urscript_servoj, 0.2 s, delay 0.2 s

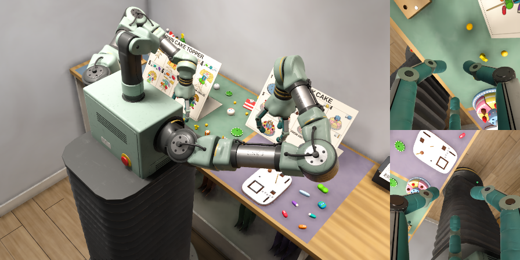R joints 131 67 -98 124 -110 134 7, 331 -329 1172, 0 0 -100, -100 -5 0, 53, tips 0 -35 147, 30 17 147, -30 18 146. L joints 102 35 -123 115 -109 75 55, 420 176 894, -7 1 -100, 100 1 -7, 58, tips 0 23 147, 20 -12 147, -56 -33 147. Torso joints 386. Base. Camera -528 -752 2018, 54 49 -68, 70 -72 4
servoj([2.2910, 1.1755, -1.7066, 2.1579, -1.9114, 2.3394, 0.1216]) # right
rq_move(159) # right
set_thumb([0.000, -0.035, 0.147]) # right
set_index([0.030, 0.017, 0.147]) # right
set_middle([-0.030, 0.018, 0.146]) # right
servoj([1.7870, 0.6152, -2.1504, 2.0104, -1.8978, 1.3152, 0.9560]) # left
rq_move(151) # left
set_thumb([0.000, 0.023, 0.147]) # left
set_index([0.020, -0.012, 0.147]) # left
set_middle([-0.056, -0.033, 0.147]) # left
set_torso([0.386])
set_base([0.000, 0.000, 0.0000])

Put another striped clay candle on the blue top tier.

servoj([2.2923, 1.1740, -1.7077, 2.1552, -1.9124, 2.3415, 0.1187]) # right
rq_move(160) # right
servoj([1.7861, 0.9188, -2.2186, 2.0749, -2.0410, 1.2939, 0.6793]) # left
set_thumb([0.000, 0.022, 0.146]) # left
set_index([0.019, -0.012, 0.147]) # left
set_middle([-0.056, -0.032, 0.147]) # left
set_torso([0.385])
